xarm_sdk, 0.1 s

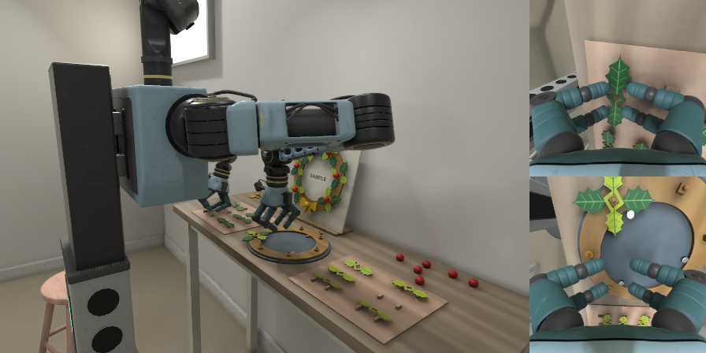R 338 -62 50, 1 2 -100, 100 10 1, 26, tips 19 -21 109, 19 21 109, -19 21 109, -19 -21 109. L 311 302 6, -33 0 -95, 94 8 -32, 17, tips 19 17 108, 19 -16 108, -19 -19 109, -19 13 110. Base. Camera -178 -749 397, 56 80 -22, 82 -57 1
right.set_servo_cartesian([338.3, -62.1, 49.6, 179.4, -0.9, 95.6])
right.set_gripper_position(198)
right.move_thumb(18.6, -21.0, 109.0)
right.move_index(18.6, 21.2, 109.1)
right.move_middle(-18.6, 21.0, 108.8)
right.move_ring(-18.6, -20.5, 109.1)
left.set_servo_cartesian([311.0, 302.1, 5.8, -161.0, -1.2, 94.2])
left.set_gripper_position(130)
left.move_thumb(18.6, 17.0, 108.4)
left.move_index(18.6, -16.4, 108.3)
left.move_middle(-18.6, -18.9, 109.3)
left.move_ring(-18.6, 12.8, 109.6)
base.move(0.0, 0.0, 0.0)

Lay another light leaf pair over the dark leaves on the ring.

right.set_servo_cartesian([346.7, -112.2, 49.3, 180.0, -0.3, 94.0])
right.set_gripper_position(199)
right.move_thumb(18.6, -21.2, 109.0)
right.move_index(18.6, 22.0, 109.0)
right.move_middle(-18.6, 20.3, 108.6)
right.move_ring(-18.6, -20.8, 109.3)
left.set_servo_cartesian([318.9, 283.7, 35.1, -162.5, -0.9, 97.2])
left.set_gripper_position(16)
left.move_thumb(18.6, 15.3, 107.8)
left.move_index(18.6, -13.4, 106.9)
left.move_middle(-18.6, -14.2, 106.7)
left.move_ring(-18.6, 8.8, 106.9)
base.move(0.0, 0.1, 0.0)
